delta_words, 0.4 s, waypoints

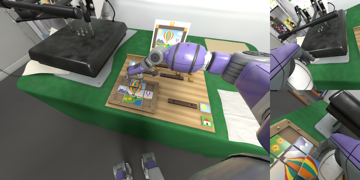R -3 467 366, 1 100 -1, -98 1 17, 47, tips 15 15 124, 23 78 125, 7 78 125, -10 43 55. L -303 112 120, 0 100 0, 28 0 -96, 96, tips 15 12 123, 21 -106 124, 4 -106 125, -13 -107 122. Base. Head -16 57. Camera 520, 0 84 55, 100 0 0

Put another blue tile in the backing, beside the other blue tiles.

R left 13 down 12 away 10 tipaway 1 cw 4 close 15t501511499i500495499m500494499r500500500 L right 0 B500500500
